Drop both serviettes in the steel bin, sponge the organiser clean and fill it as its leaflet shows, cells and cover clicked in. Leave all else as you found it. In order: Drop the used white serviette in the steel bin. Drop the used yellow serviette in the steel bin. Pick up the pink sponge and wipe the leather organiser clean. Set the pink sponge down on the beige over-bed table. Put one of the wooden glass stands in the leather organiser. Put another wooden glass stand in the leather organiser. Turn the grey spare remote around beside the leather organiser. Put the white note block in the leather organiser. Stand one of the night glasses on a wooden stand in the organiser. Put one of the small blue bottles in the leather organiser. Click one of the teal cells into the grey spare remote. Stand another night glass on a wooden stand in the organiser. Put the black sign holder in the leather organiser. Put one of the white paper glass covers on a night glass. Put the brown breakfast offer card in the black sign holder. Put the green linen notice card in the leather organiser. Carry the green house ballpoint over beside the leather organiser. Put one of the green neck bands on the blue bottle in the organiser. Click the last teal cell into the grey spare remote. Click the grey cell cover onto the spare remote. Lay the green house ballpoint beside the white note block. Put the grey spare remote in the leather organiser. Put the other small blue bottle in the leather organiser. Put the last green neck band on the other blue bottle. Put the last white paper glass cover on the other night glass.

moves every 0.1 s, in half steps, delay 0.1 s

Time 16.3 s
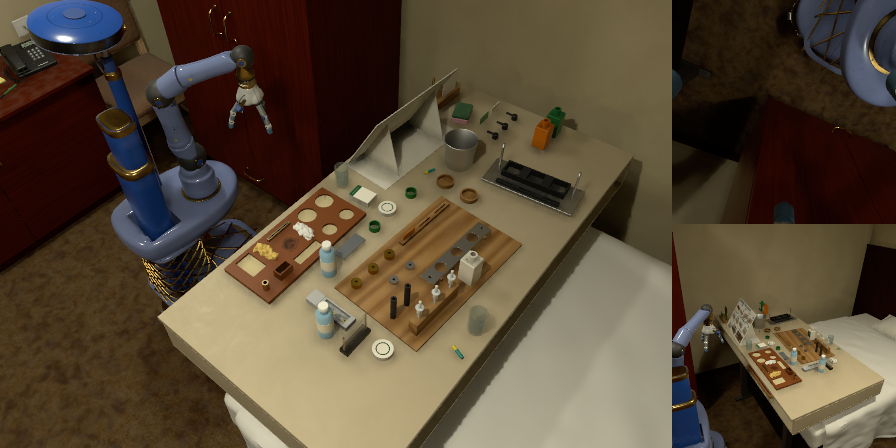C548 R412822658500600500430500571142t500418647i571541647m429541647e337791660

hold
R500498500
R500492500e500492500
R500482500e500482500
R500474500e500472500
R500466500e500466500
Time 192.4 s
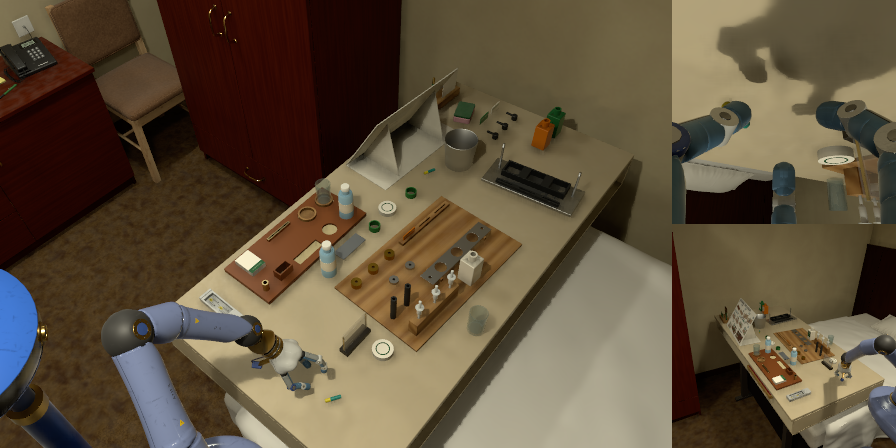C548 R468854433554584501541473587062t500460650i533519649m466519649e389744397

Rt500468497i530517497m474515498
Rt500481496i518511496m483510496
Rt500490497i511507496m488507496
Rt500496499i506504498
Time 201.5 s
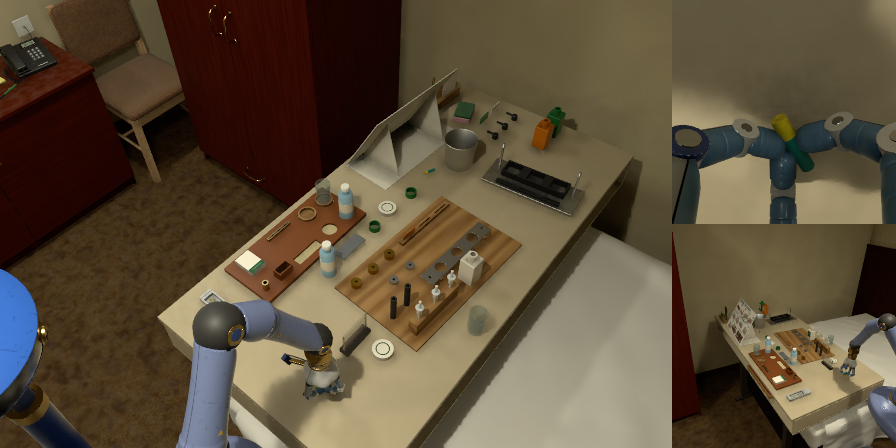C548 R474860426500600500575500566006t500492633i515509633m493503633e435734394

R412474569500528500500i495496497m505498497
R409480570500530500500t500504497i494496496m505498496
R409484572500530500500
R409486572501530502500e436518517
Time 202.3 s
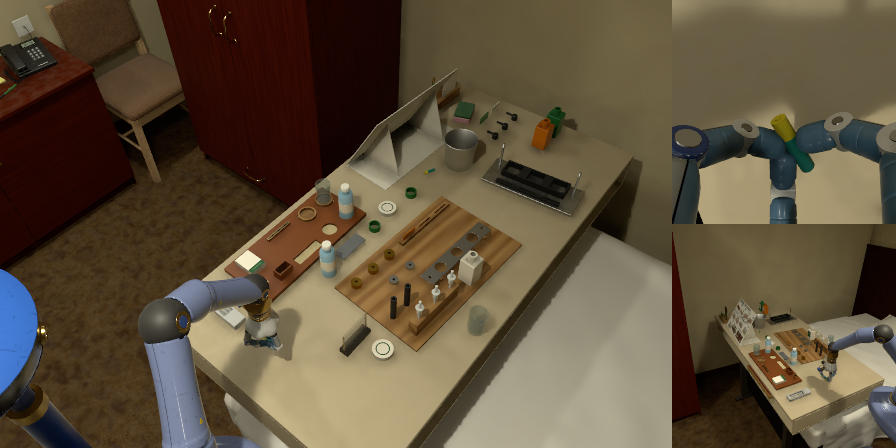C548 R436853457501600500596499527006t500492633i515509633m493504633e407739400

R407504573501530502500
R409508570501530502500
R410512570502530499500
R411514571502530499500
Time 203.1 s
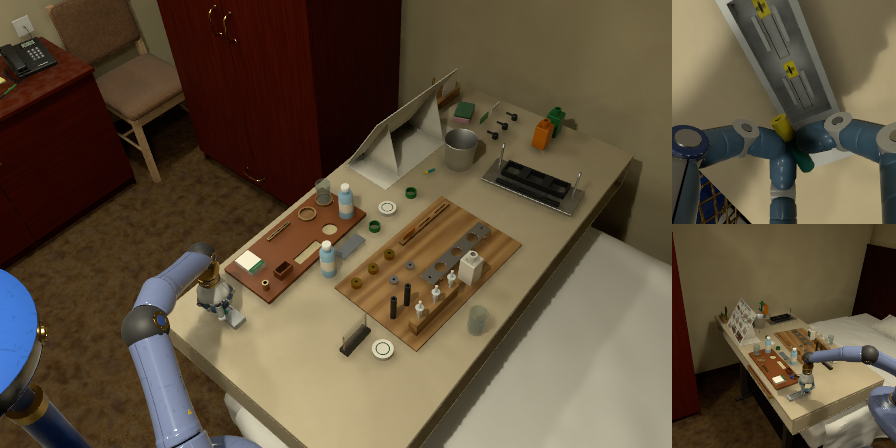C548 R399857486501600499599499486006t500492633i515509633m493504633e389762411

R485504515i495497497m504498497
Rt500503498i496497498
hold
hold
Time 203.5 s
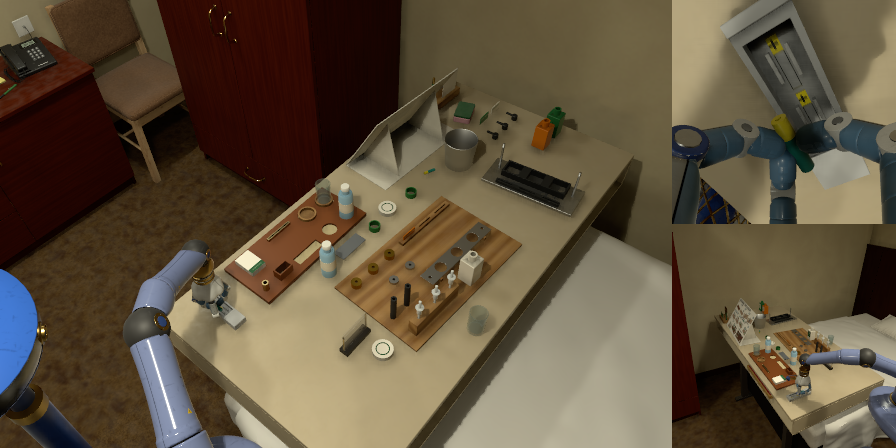C548 R396858489501600500598499482006t500492633i515509633m493503633e388766413

hold
R508504503
R514510507
R517514510501498502500
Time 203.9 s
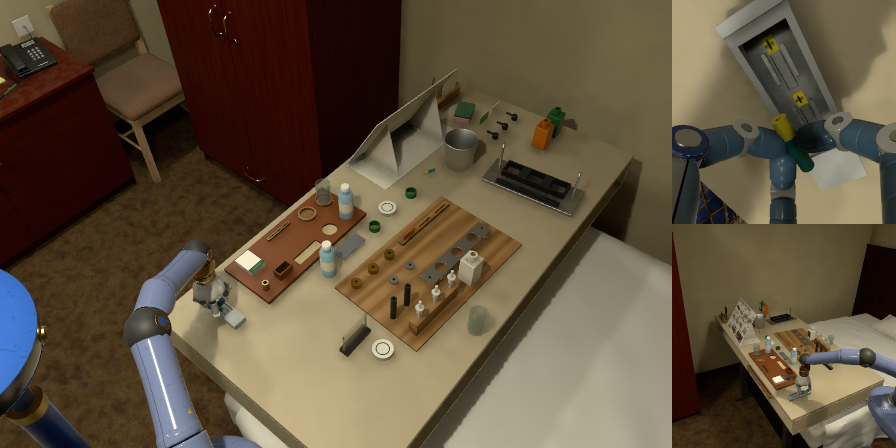C548 R397859489501600500598499482006t500492633i515509633m493503633e388766413

R516514511
R509512507
R503510503
R500506500
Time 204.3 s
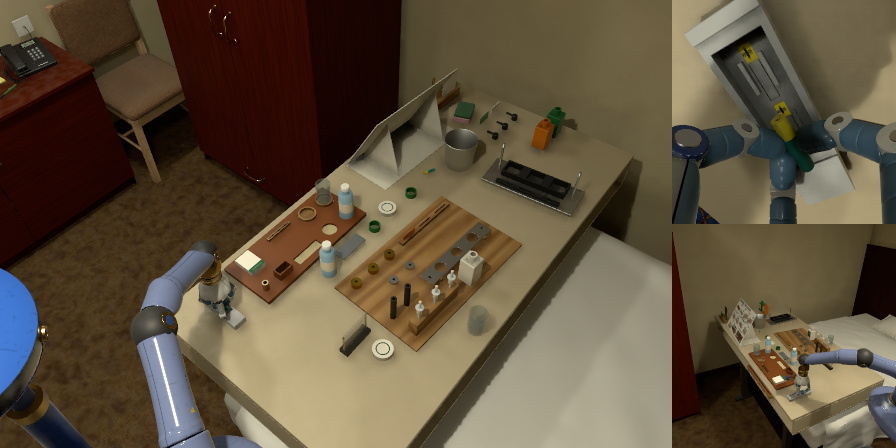C548 R400862491500600500599500483006t500492633i515509633m493503633e390769416

hold
hold
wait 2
R502504499500498500500
R502508499
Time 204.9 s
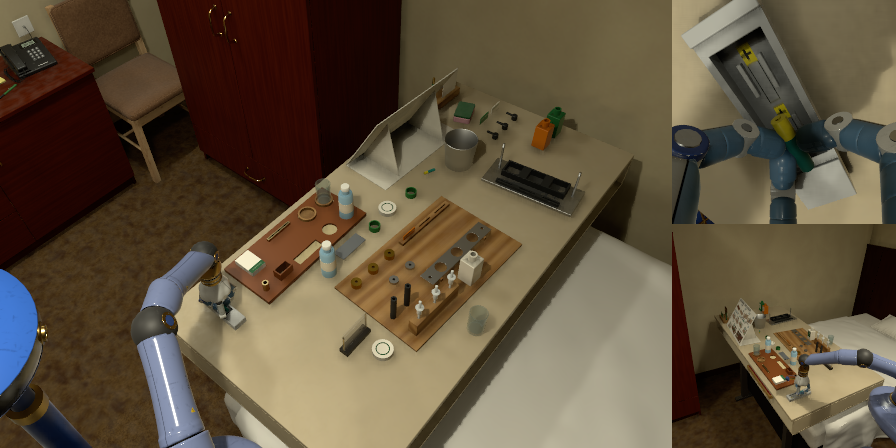C548 R400862491500600500599500483006t500492633i515509633m493503633e390769416

R499508498
R499506498
hold
R500500500
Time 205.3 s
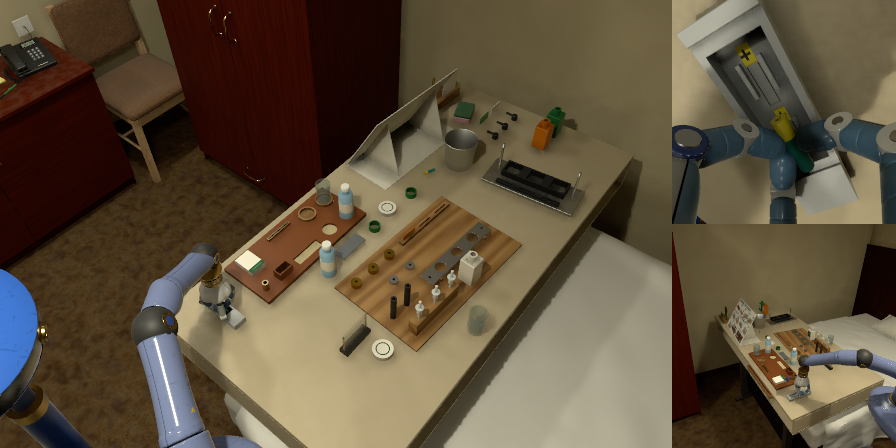C548 R400864491500600501599500484006t500492633i515509633m493503633e390770416

Ri495497497
hold
hold
hold
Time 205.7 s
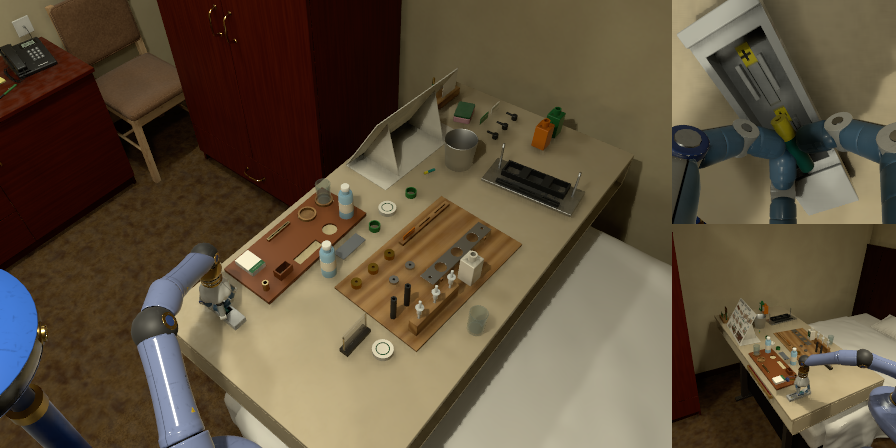C548 R400864491500600501599500484006t500492633i515509633m493503633e390770416

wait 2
Rt500501499i498498499m502499499
R502498499t500499500i500500501m499500500
Ri501501500m499501500
R500498500t500498500i501501500m498501500
R500496500t500498500i502501500m498502500
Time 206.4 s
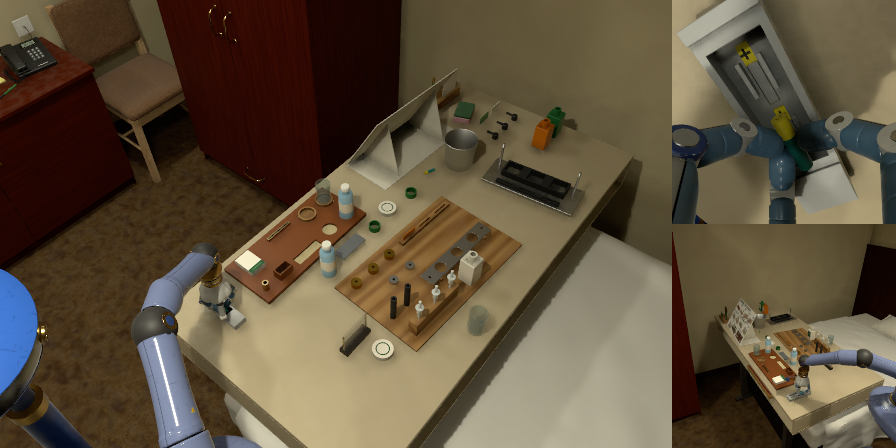C548 R400864491500600500599500484008t500491633i516510633m491504633e390770416

R500492500499500498500t500501499i499499499m504499499
R500490500t500501499i499499499
R501490502m505498500
R503492503t500503499i496497498m503498498
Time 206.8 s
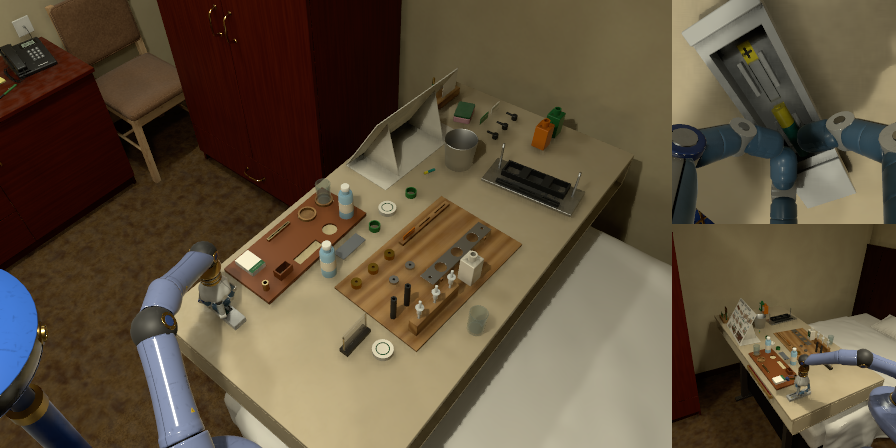C548 R400862491501600500599499484007t500491633i516509633m494504632e390769416

R504496505t500509494i488493492m510494491
R504500505t500505500i496498500m502499500
R504500505i498499502
R503500503i499499503
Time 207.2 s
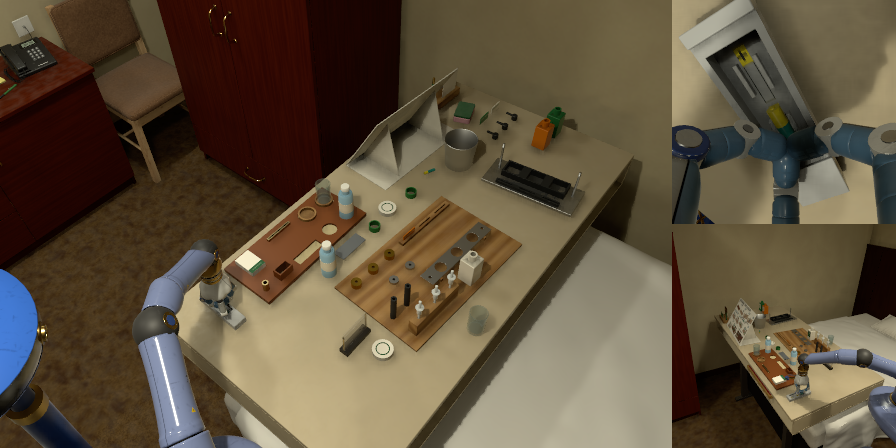C548 R400862492501600500599499484000t500493633i510506630m496504633e391770416

R503500503i497498501
R503506503i496498501
R503512501t500502499i495497500
R500516500i495497499
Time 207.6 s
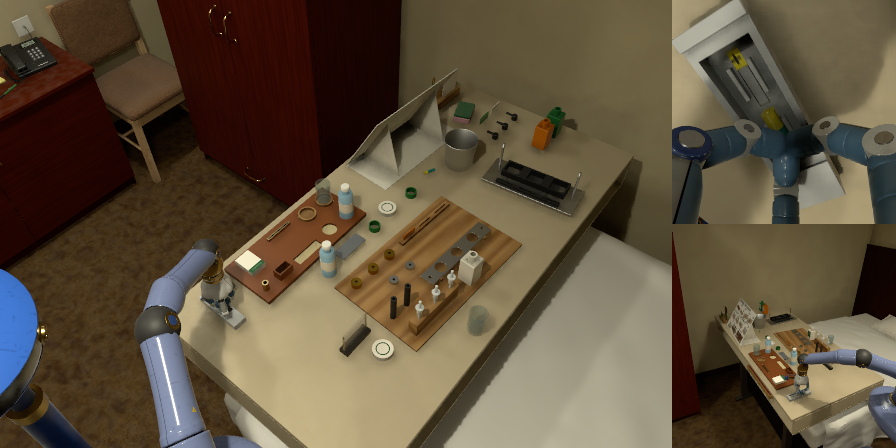C548 R401862493501600500599499484000t500493634i508505634m495505634e392771417

R500516500t500504497i496498497m504496496
R500516500t500507495i493497494m508494493
R500520500t500513490i486492487m515489486
R500520500498500501500t500518486i480489480m521486479
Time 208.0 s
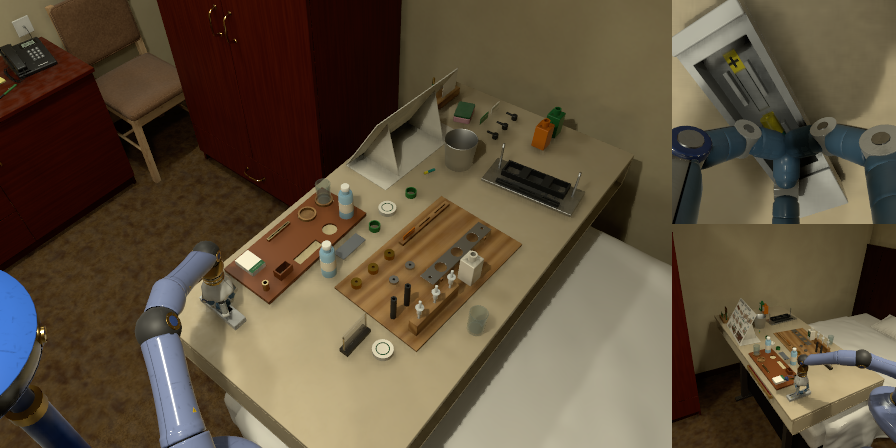C548 R401864493501600500599499484000t500494633i508504633m495505633e392772417

hold
Rt500516488i481490482m520486481
Ri481490483
hold
R501512502
R501504502
R502492499
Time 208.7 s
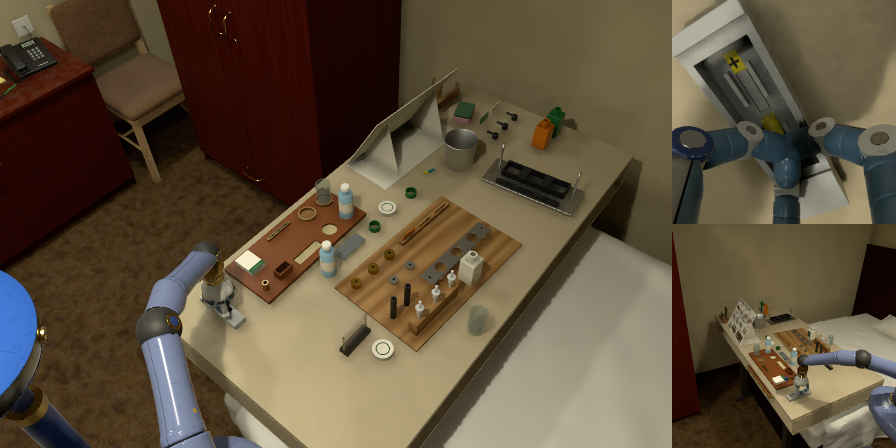C548 R401864492500600500599500484000t500495632i507503631m496505632e392772417

R502476499
R500460500
R500456500
R500466500
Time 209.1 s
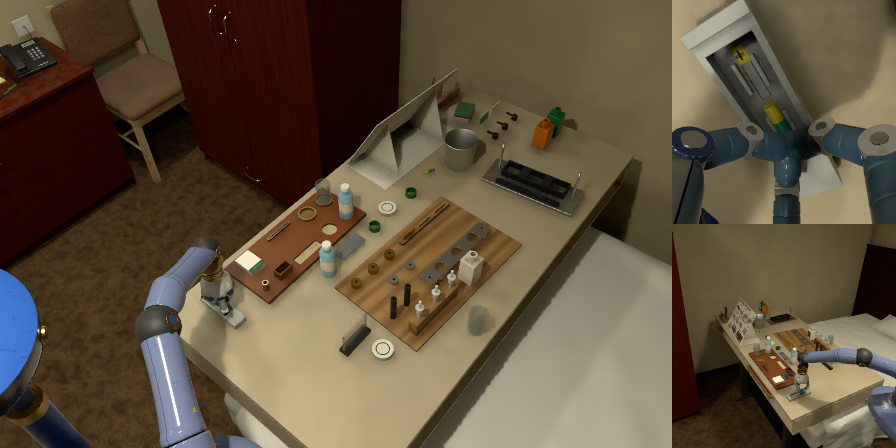C548 R401859493500600500599500484000t500495632i507503632m496505632e392769416

R500474500
R500486500
hold
Rt500512490i485492486m516489485
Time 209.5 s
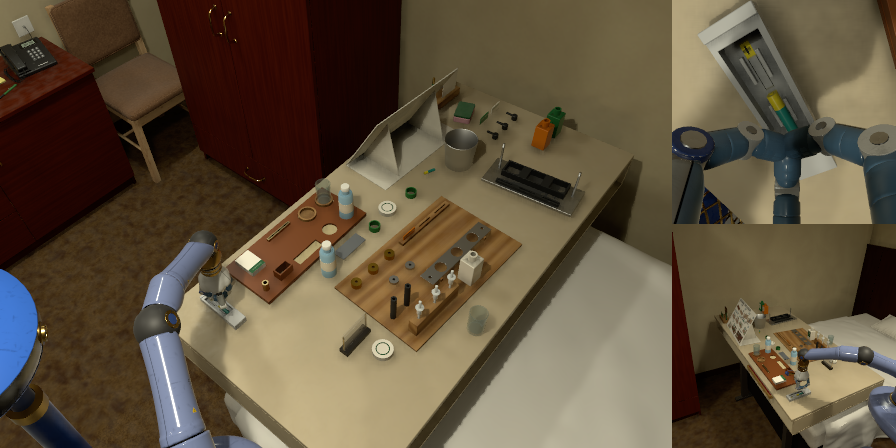C548 R401854493500600500599500484000t500495632i507503632m496505632e393767415

Rt500508494i490495492m511492491
Rt500505496i493498495m508494494
Rt500496504i500502503m500499503
Rt500472515i522515516m476512516
Rt500440517i546528519m452526518
Rt500434510i553531512m439534510
Rt500454500i543525500m454526500
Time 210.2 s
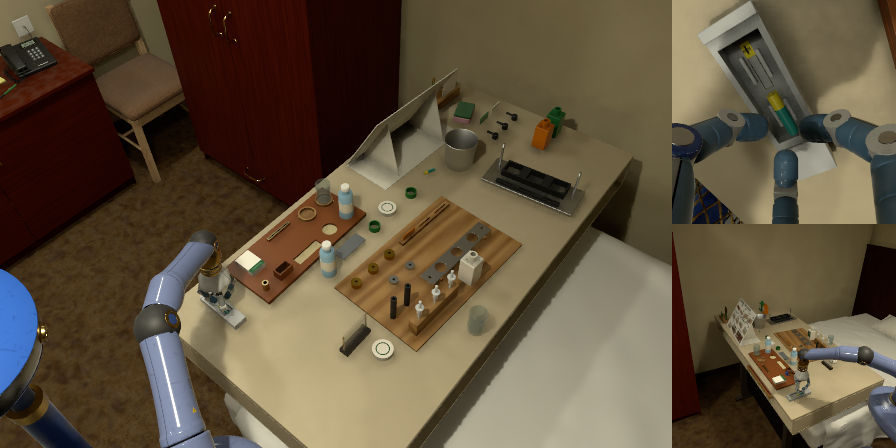C548 R401854493500600500599500484045t500467648i526516648m476515648e393767416

Rt500475495i526515494m473515494
Rt500490497
Ri505503498
R502498499t500499499
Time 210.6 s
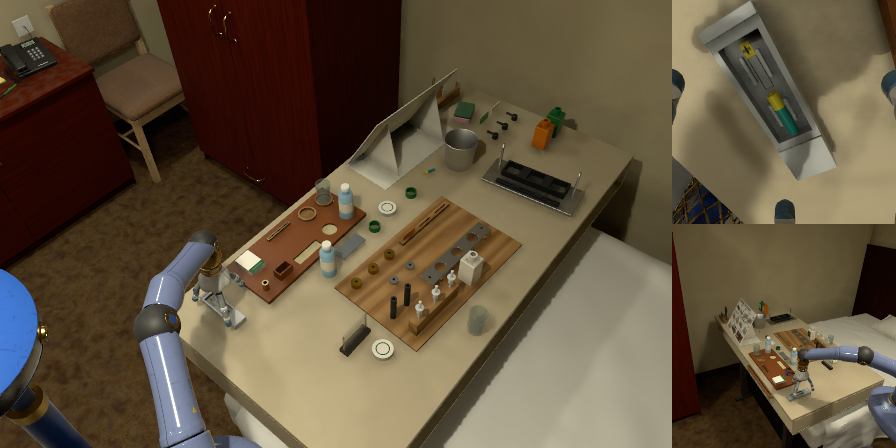C548 R401854493500600500599500484142t500418647i570541647m430541647e393767416

R514496496502496499500
R530492494505490496500t500503500i497498500m503498500
R552484490508482494500t500509500i492495500m508495500
R574476485509474492500t500512500i490494500m510493500
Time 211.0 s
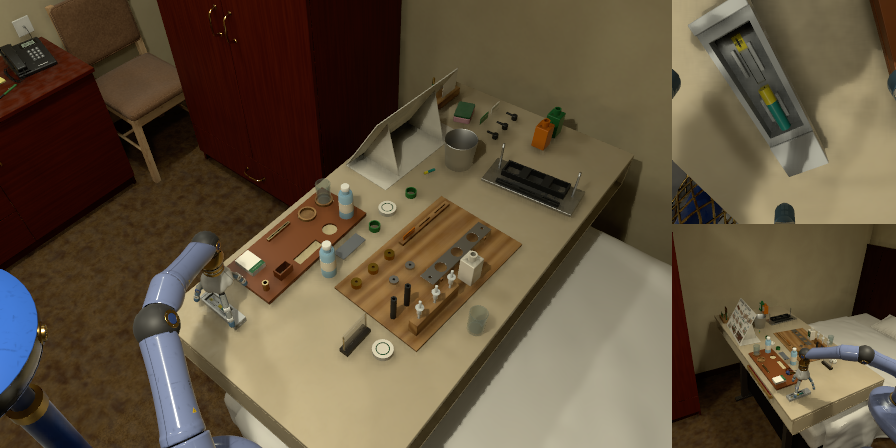C548 R404853492502600501599499487142t500418647i570541647m429542647e393765415

R599470481510466487500t500511499i491494499m509494499
R611466480513462484500t500508499i492495499m509494499
R618464479512460482500t500506500i491494500m510494500e530448474
R617466477510460483500t500505500i490494500m511494500e533454475
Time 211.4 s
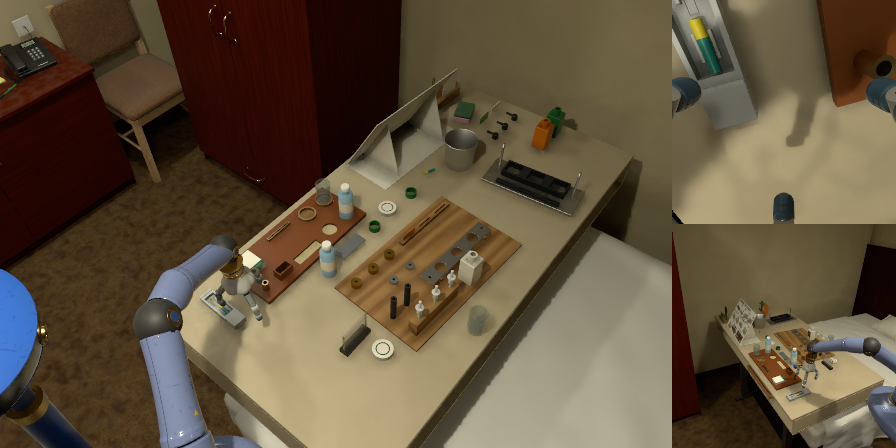C548 R424847488509599510599490511119t500432646i558534647m442533646e398753410

R617466477509460481500t500506500i490494500m511494500
R619466479510460478500t500507500i490494500m511494500
R618464479509462476500t500508500i490494500m510494500
R615466478507462475500t500508500i496498500m505497500
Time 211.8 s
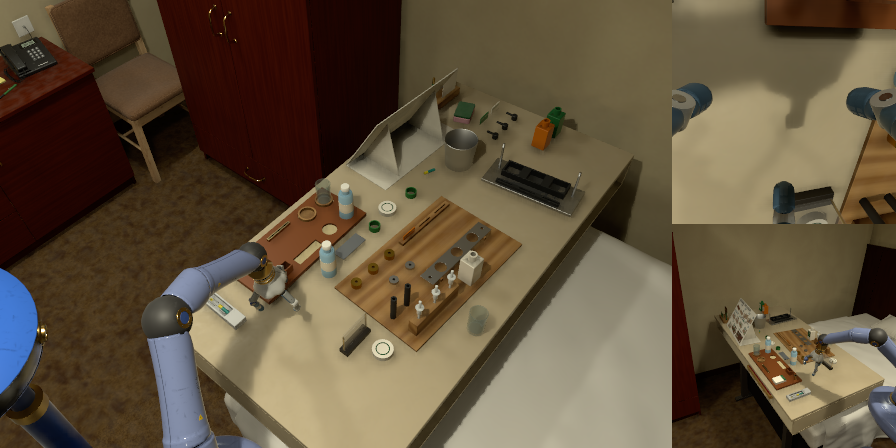C548 R450840484518596522589475538095t500439646i547527647m454526646e407744404

R619466477507462475500t500509500i496498500m504498500
R619466477505462476500t500509500i497498500
R619464479504464474500t500509500m502499500
R618466479505464472500t500505500i490494499m510494499
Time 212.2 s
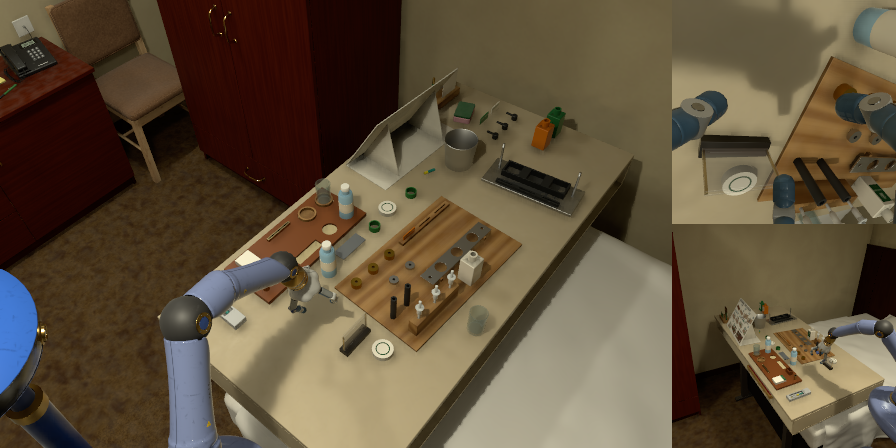C548 R475833479526591532569459560079t500450647i541523647m460523646e420737399

R617466477504464470500t500501500i499499500m501499500
R617466477502466471500t500501500
R618466479502466469500i503502500
R618466479502466469500
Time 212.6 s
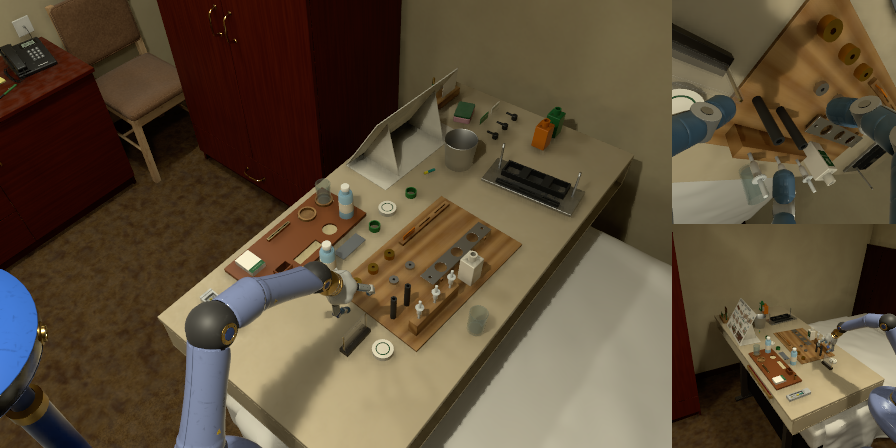C548 R500825475535584542541446574070t500455647i537521647m464521646e434733393

R617466477502468469500m499501500
R619468477501470467500
R619478479500470465500
R619488479497470464500
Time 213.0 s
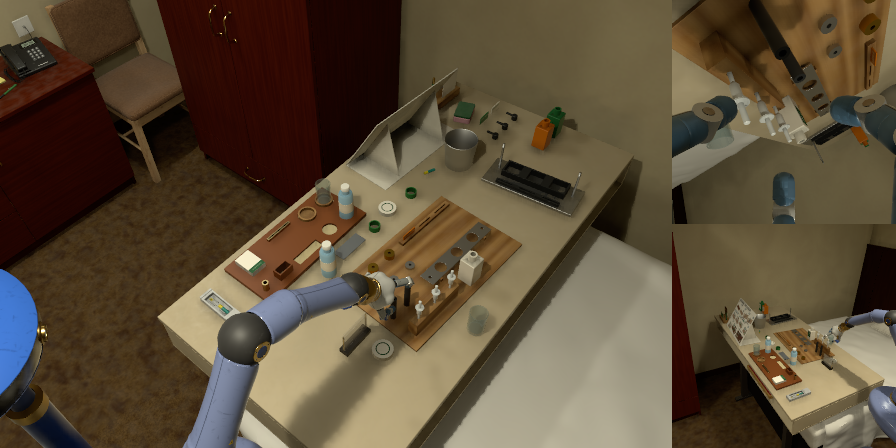C548 R526818470543575551509441580072t500456647i538522646m462522646e450733385

R619500477497472464500
R613508479497472464500
R601512482499476468500
R587512484499482472500
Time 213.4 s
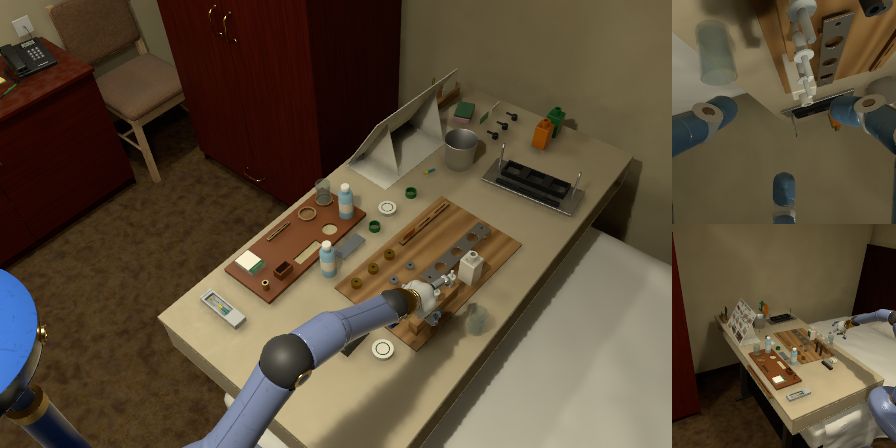C548 R551817466549565558476446580072t500456647i538522646m462522646e470740377

R568510486499486478500
R552510490499488483500
R542508492500490485500
R536508493501492487500
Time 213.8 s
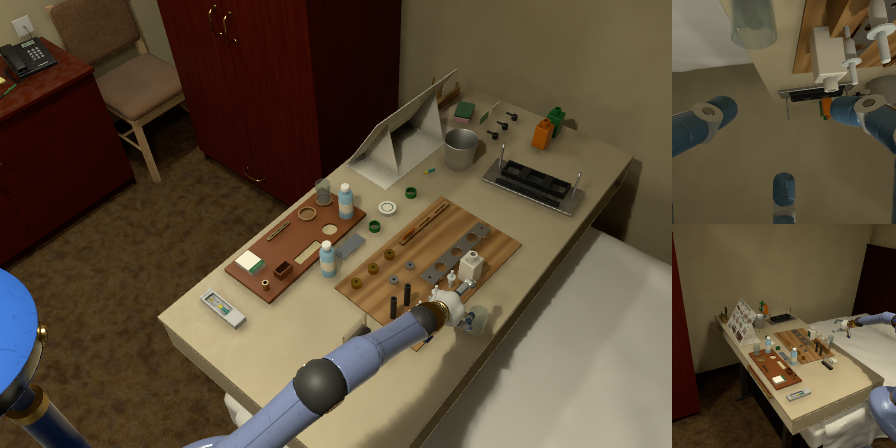C548 R567819463552557563458453578072t500456647i538522646m462522646e483749370

R528514494500496489500
R520522496499496494500
R513528499500498496500
R506536499
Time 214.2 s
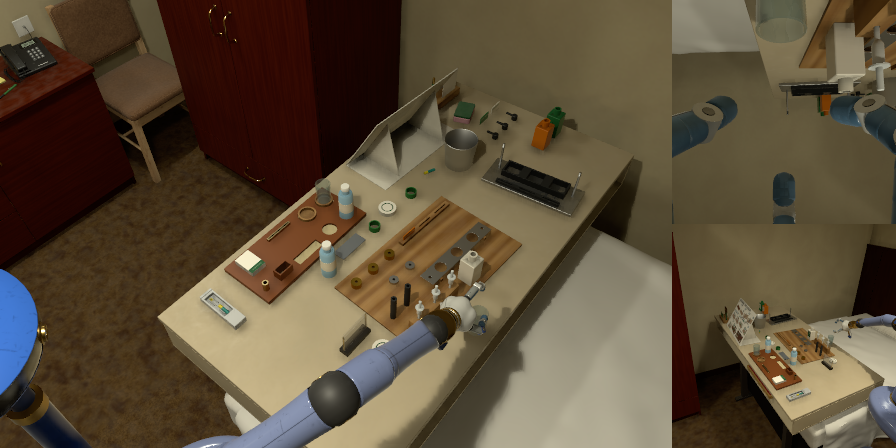C548 R573822462554554565451457576072t500456647i538522646m462522646e488755367

R500540500
R500540500
R500538500500500500500
R500532500
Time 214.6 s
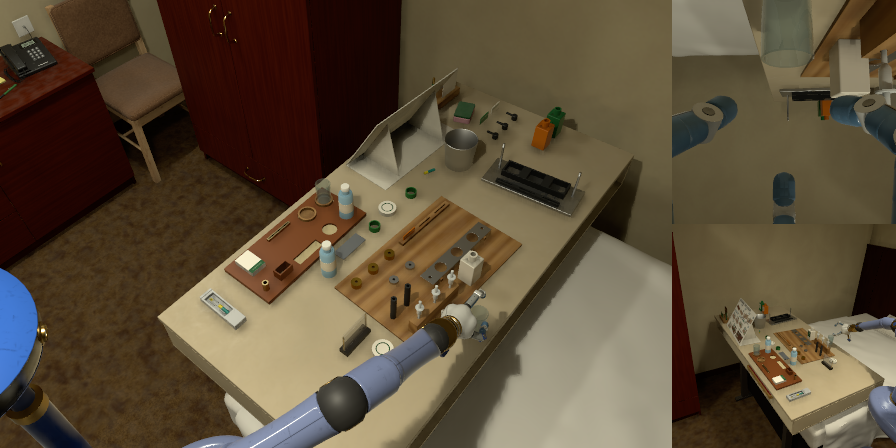C548 R574830461554553565451457576072t500456647i538522646m462522646e491760367

R498522501
R500512500
R500506500
hold
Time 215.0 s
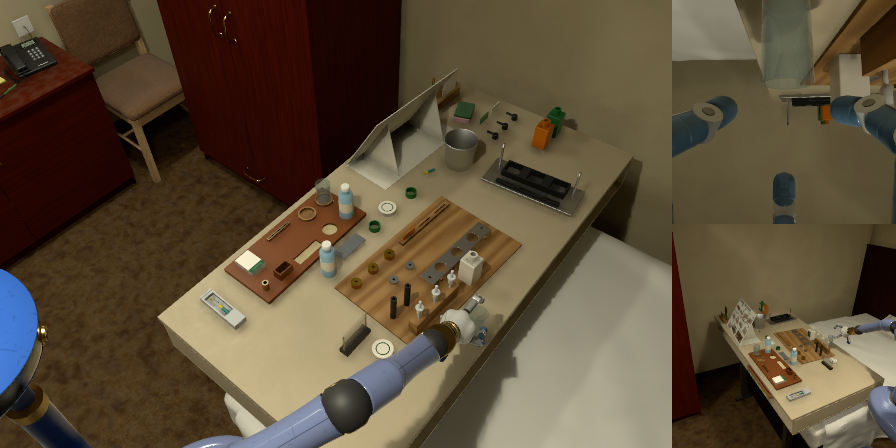C548 R574835462554553565450457576072t500456647i538522646m462522646e493763368

hold
hold
R503506507
R510516518
R517528530
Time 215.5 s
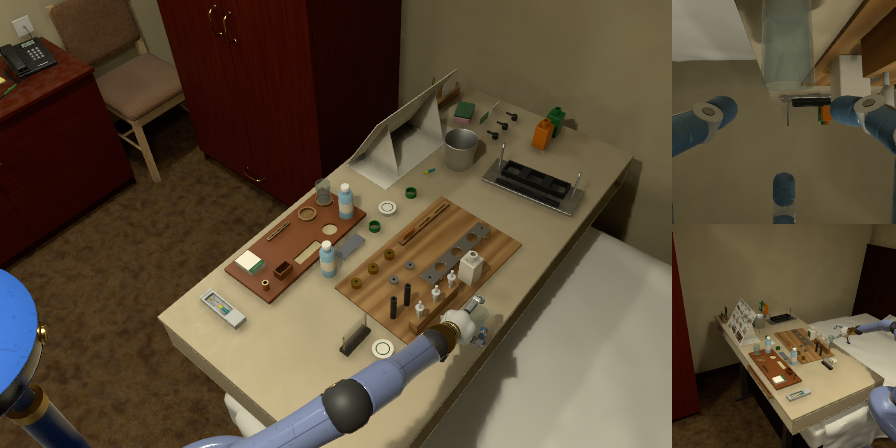C548 R575836462554553565450457576072t500456647i538522646m462522646e493764368

R525534537
R528536540
R528532534499500498500
R519522522
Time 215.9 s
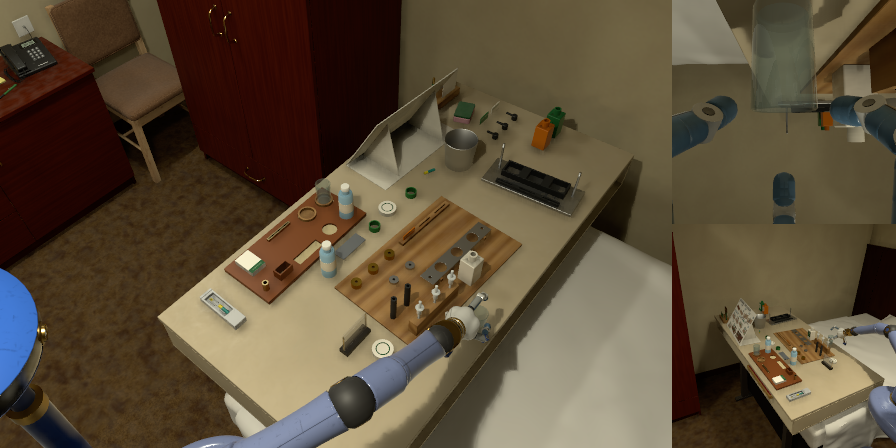C548 R580843469554553565450457576072t500456647i538522646m462522646e495775375

R509512511
hold
R501500502
hold
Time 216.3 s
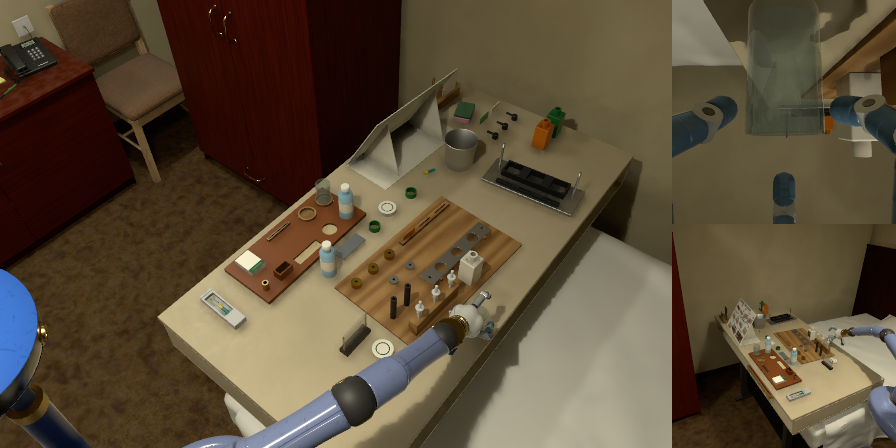C548 R582846473554553565450458576072t500456647i538522646m462522646e495781379

R500500500
Rt500503500i498499500m502499500
Rt500508500i493496500m507496500
Rt500512500i490494500m510494500
Rt500504499i494497499m506497499
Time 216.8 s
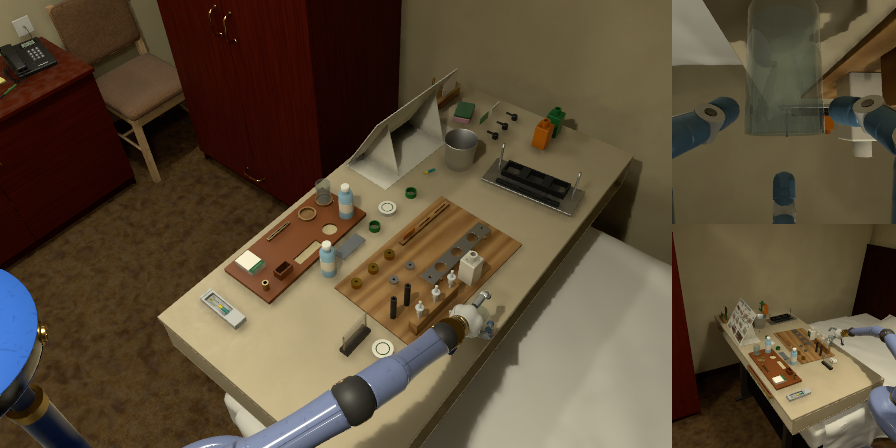C548 R582846473554553565450458576067t500459647i536521646m464521646e495781379

Rt500500499i499500500m501500500
Rt500499500i501500500m503498500
Rt500508499i493495499m507496499
Rt500514497i484491495m515491495
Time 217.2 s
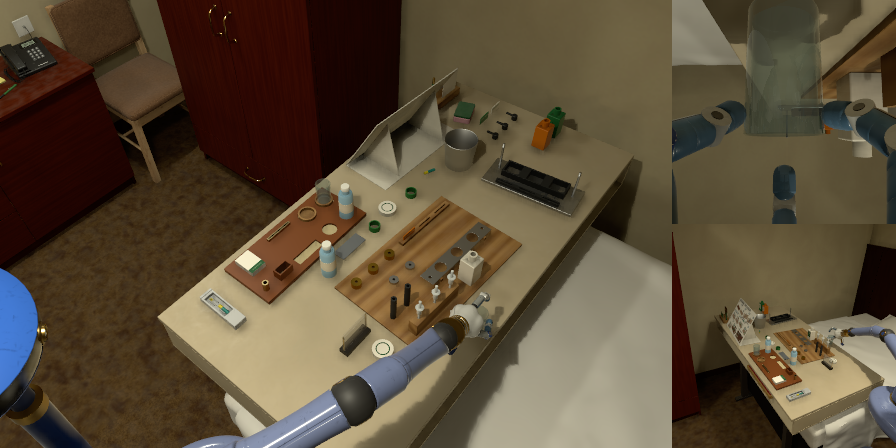C548 R582846473554553565450458576058t500462646i532519647m470518646e495781379

Rt500517495i479488492m518489493
Ri481487492m513492494
Rt500517495i484483493m508495497
Rt500515496i489482495m501500500
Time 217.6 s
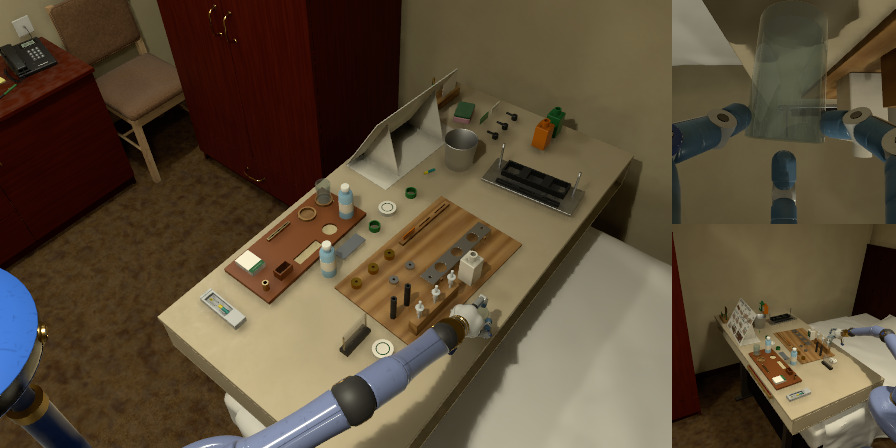C548 R582846473554553565450458576039t500466646i525522645m487507640e495781379

Rt500513496i493482496m497502502
R500498500t500509498i496484498m493504504
R500494500t500508498i497486498m492505504
R498486501t500507498i497488498m493504503
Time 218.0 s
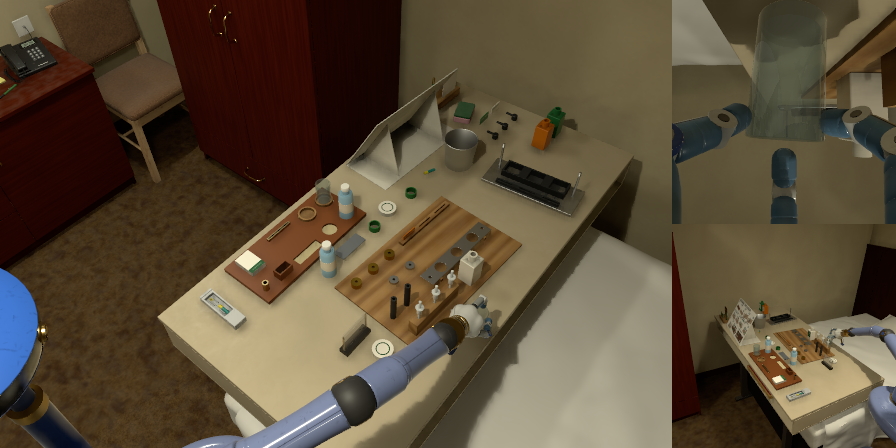C548 R582846473554553565450458576040t500466646i527521646m486508641e495781379

R496470502t500507498i496491498m494503502
R492452501i494491498m497502501
R486432504501502502500t500510497i490489496m501499499
R482418508501504502500t500512497i487488495m505497498
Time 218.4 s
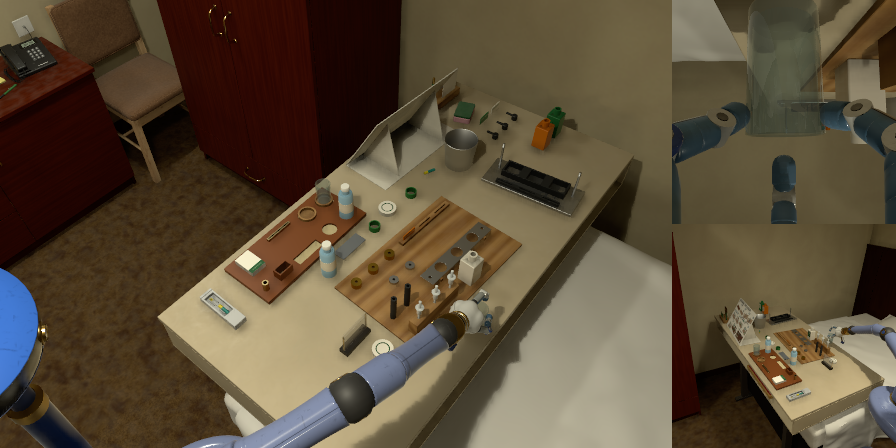C548 R582840473554553565450458576048t500465647i531518647m479512645e494777379

R480412509498504501500i486488495m506497498
R478414510498504501500t500512497
R479422507500504500500i488487495m501499499
R477430508500504500500t500510497i490488496m498501500
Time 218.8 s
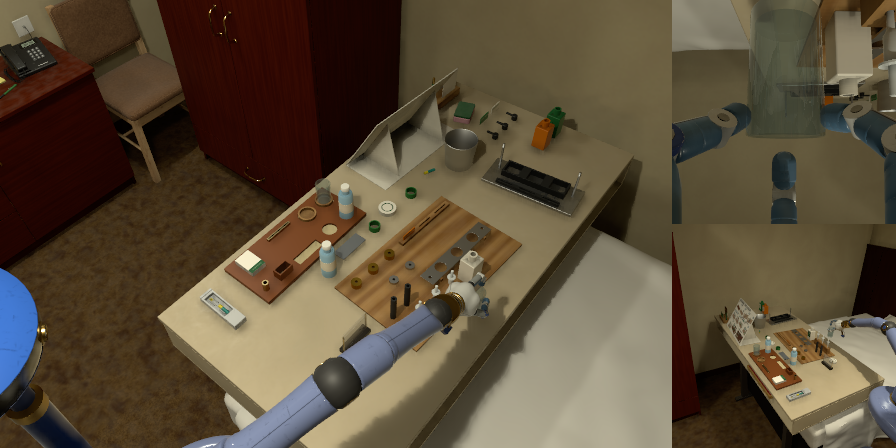C548 R578822475556553564453457577043t500466647i530519647m484510643e487764381

R474440511498504501500t500508498i492489497m496502501
R467448514498506501500i494489497m496503502
R458460518500508500500
R451468522500510500500i493489497m499500501
